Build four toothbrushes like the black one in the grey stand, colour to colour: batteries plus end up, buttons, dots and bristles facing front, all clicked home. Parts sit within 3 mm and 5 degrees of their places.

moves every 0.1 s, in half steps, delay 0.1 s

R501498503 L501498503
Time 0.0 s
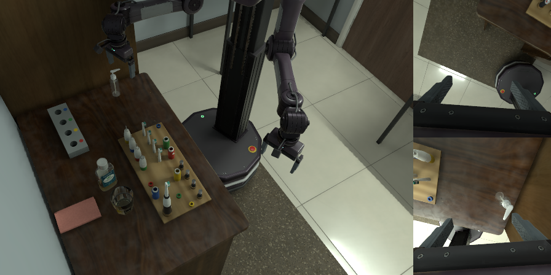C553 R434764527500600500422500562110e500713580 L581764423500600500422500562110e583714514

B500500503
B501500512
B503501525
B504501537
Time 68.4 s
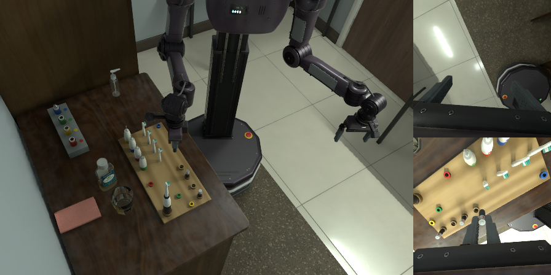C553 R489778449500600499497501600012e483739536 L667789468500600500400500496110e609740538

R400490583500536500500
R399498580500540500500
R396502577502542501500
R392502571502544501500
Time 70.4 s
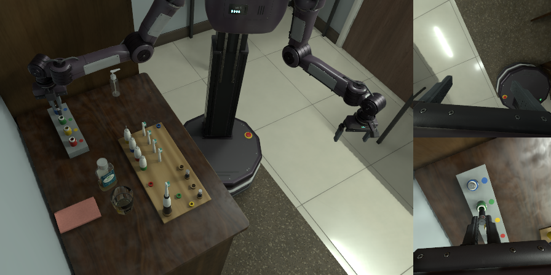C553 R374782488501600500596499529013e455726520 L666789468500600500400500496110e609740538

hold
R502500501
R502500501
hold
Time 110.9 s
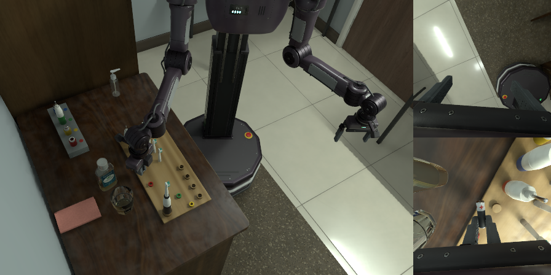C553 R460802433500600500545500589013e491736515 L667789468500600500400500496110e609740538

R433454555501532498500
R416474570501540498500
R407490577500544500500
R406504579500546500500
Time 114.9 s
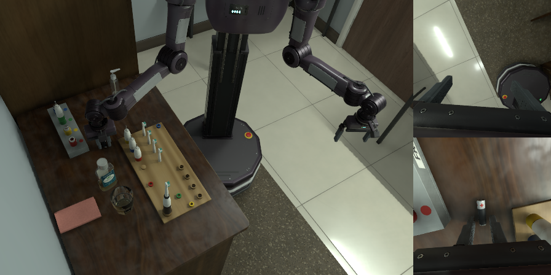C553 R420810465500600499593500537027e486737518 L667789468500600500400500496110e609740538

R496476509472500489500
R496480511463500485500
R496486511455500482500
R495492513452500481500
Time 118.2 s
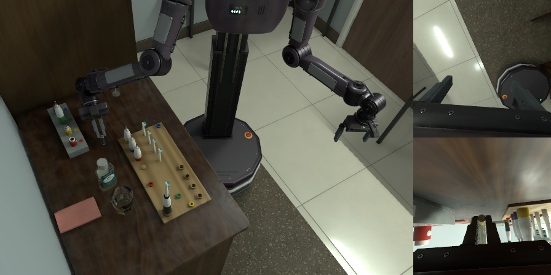C553 R416803472534557425591500541013e472726499 L667789468500600500400500496110e609740538

R481468494542468523500
R479474494543466528500
R476478495539468531500
R475480497538468534500
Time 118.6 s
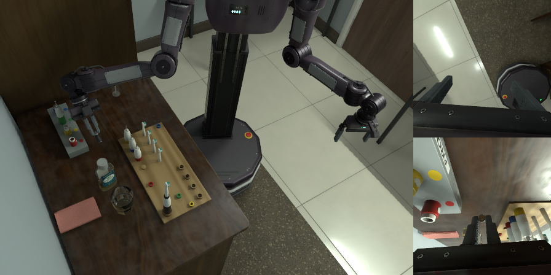C553 R412797470535583456579500561013e479730503 L667789468500600500400500496110e609740538

R475478497537466536500
R476478495535466537500
R474476494531468540500
R473474493529468542500
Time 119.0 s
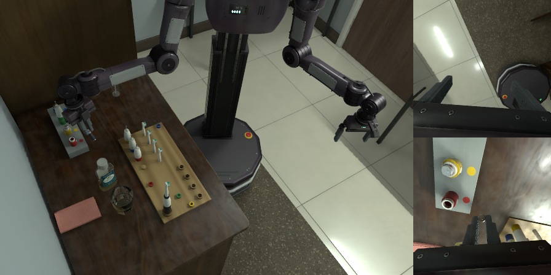C553 R406792469516598488561500579013e478735515 L667789468500600500400500496110e609740538

R469474492526468543500
R468472489523466546500
R467468487520466547500
R465466484518468546500
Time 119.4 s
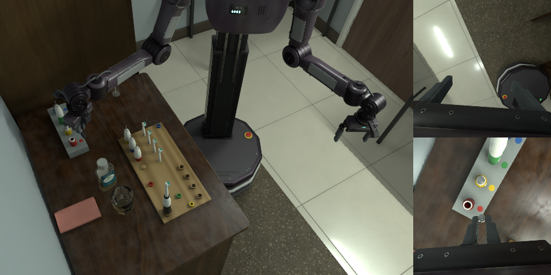C553 R399786466482598508539500592013e470736528 L667789468500600500400500496110e609740538

R464468482515470545500
R472480484509478532500
R482494491503488519500
R493506495501494509500
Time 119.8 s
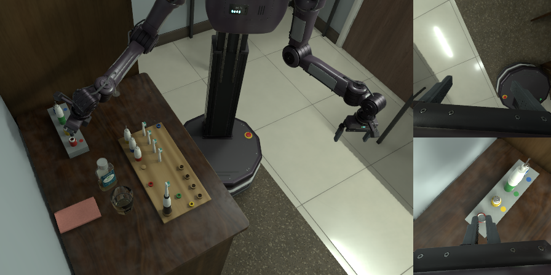C553 R392781462453588510521499598013e458731538 L667789469500600500400500496110e609740538

R498512499
R499512502
R501510503
hold
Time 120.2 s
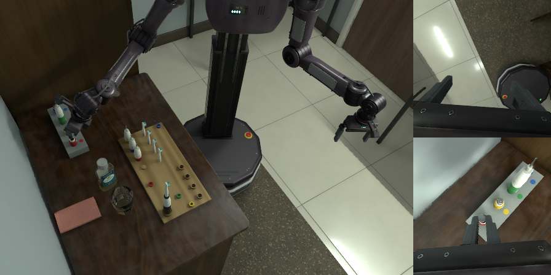C553 R391784462451587510519500598013e457730538 L667789468500600500400500496110e609740538

hold
hold
R501502503
R501506503502500501500
R501506503
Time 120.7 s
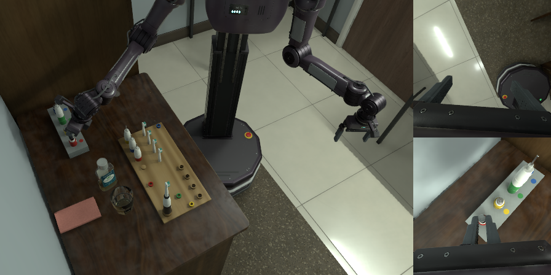C553 R391785462451587510519500598013e457731538 L667789468500600500400500496110e609740538

R501504503e494496500
R501504503
R501504503
R502506501
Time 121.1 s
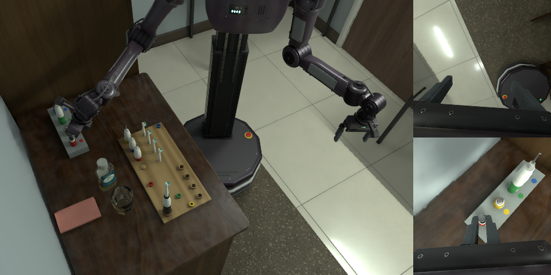C553 R391787462451586511519499598013e456730538 L667789468500600500400500496110e609740538

R502504501
hold
hold
hold
R501510503
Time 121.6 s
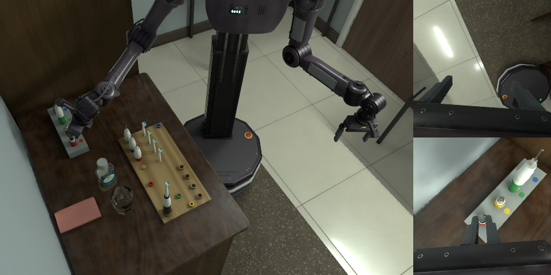C553 R391788462451586510519499598013e456730538 L667789468500600500400500496110e609740538

R501520503
R502526501
R500526500
R501520503
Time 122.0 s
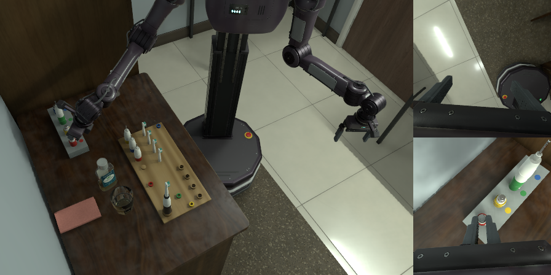C553 R391792462451586511519499598013e457730537 L667789468500600500400500496110e609740538

R501512503500500500515
hold
hold
hold
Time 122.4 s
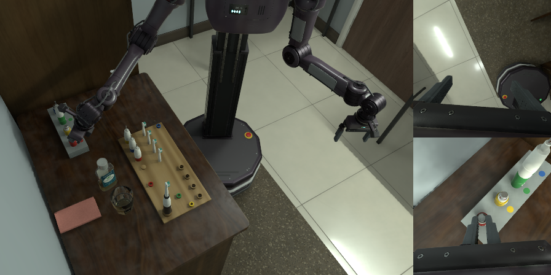C553 R391795462451586511519499598013e457731536 L667789468500600500400500496110e609740538

hold
hold
R501496503
R501486503
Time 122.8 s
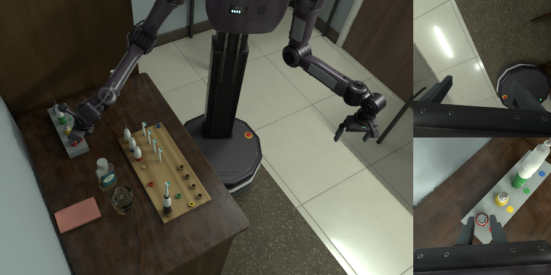C553 R391795462451586511519499598028e457731536 L667789468500600500400500496110e609740538

R506472502498500499500
R524460505498500495500
R548454510498500488500
R580458517495500479500
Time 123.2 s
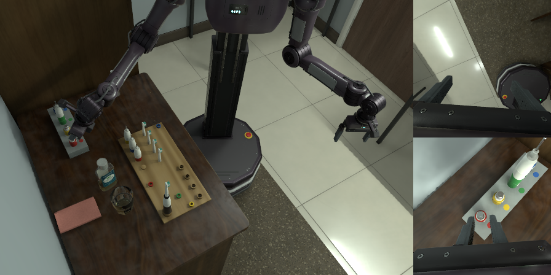C553 R395789463454588510519499598028e458731538 L667789468500600500400500496110e609740538

R608464521494500472509
R622468523492498465500
R624468523492498460500
R620474522493498463500
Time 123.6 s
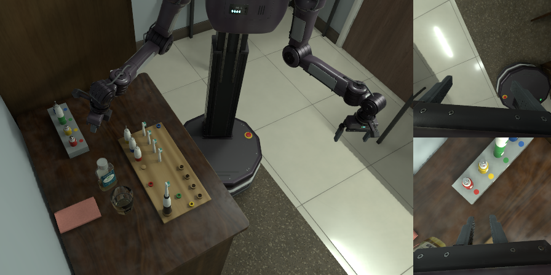C553 R418781467475597504518500598028e472736544 L667789469500600500400500496110e609740538

R610482520494498467500
R590498518497500475500
R566512513498500482500
R538518507498500488500
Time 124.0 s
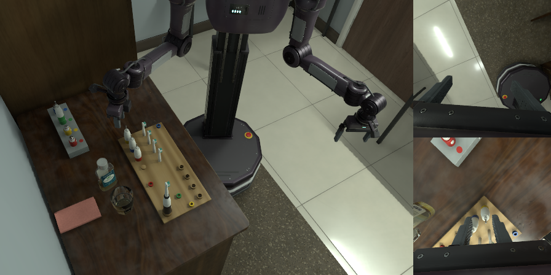C553 R439779471495600501517500599037e490740545 L667789468500600500400500496110e610740538

R517518505498500493500
R506512502
hold
hold
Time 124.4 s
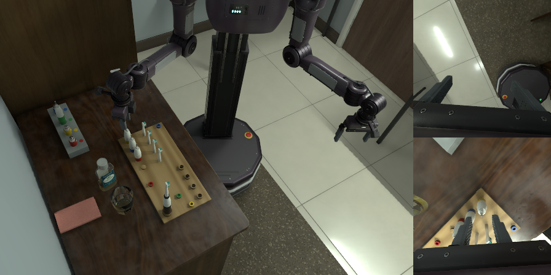C553 R443782472500600500517500599037e495740545 L667789468500600500400500496110e609740538

hold
R499512502
R497528501
R497548501
R499562502
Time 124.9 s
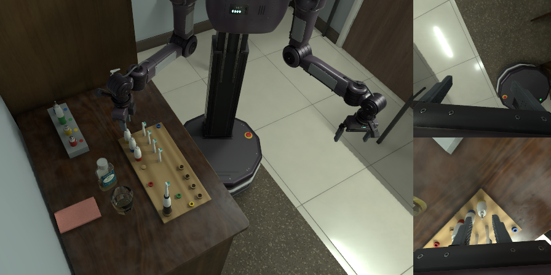C553 R443785472500600500517500599037e495740545 L667789469500600500400500496110e609740538

R499562502
R499556502
R499546502
R501536503
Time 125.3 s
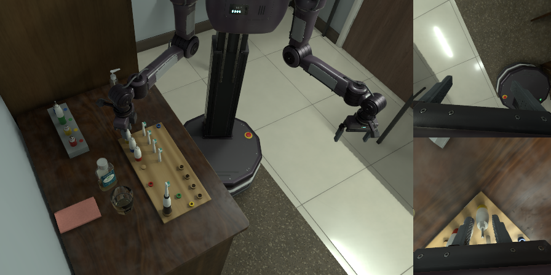C553 R443798472500600500517500599037e497740544 L667789468500600500400500496110e609740538

R501524503
R499512502500500500477
R499504502
hold
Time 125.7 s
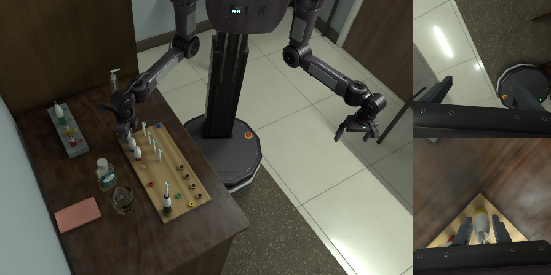C553 R443804472500600500517500599037e498740543 L667789468500600500400500496110e609740538

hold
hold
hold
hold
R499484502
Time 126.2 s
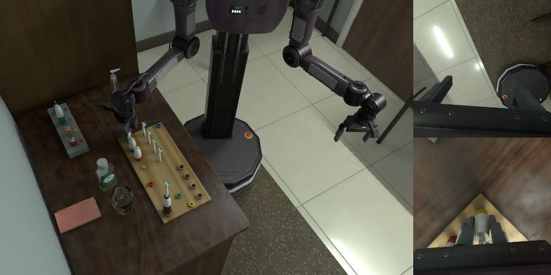C553 R443804472500600500517500599026e498740543 L667789468500600500400500496110e609740538

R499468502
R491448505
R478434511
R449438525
